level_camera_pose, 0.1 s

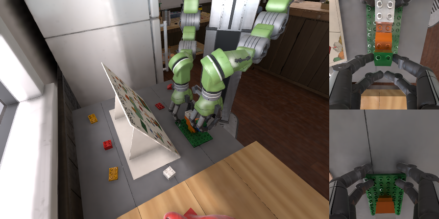R 59 539 558, 5 99 -10, 90 0 44, 46, tips 18 -31 147, 18 31 147, -18 31 147, -18 -30 147. L 129 465 425, -1 100 5, 89 -1 46, 30, tips 18 21 147, 18 -25 147, -18 -8 142, -18 8 142. Base. Camera 559, -3 66 75, 100 5 0
R515635390505599490590500544046t500500500i500500500m500500500r500500500 L532616356499600505589499546030t500500500i500500500m500500500r500500500 B500500500

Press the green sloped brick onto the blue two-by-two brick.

R515635390504600491590500544046i500501500m500506502r500494502 L532616356499600505589499546035t500504500i500497500m500496501r500504501
